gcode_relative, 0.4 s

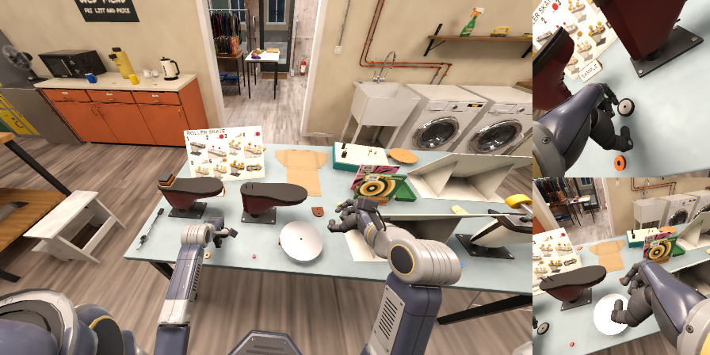R 422 -158 305, 34 57 -75, 86 -51 1, 17, tips 17 24 107, 17 70 107, 6 43 75, -10 40 66, -22 39 60. L 476 226 40, 0 -3 -100, -99 -11 0, 30, tips 16 -16 107, 16 -78 107, 6 -43 74, -10 -40 66, -21 -39 60. Base. Camera 115 7 737, 72 6 -69, 8 -100 0

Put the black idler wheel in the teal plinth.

T1 G91 G1 X0.0 Y0.0 Z0.0 A0.0 B0.0 C0.0 S17.0
T2 G91 G1 X5.4 Y-1.2 Z-1.8 A-5.4 B-1.5 C4.7 S29.9
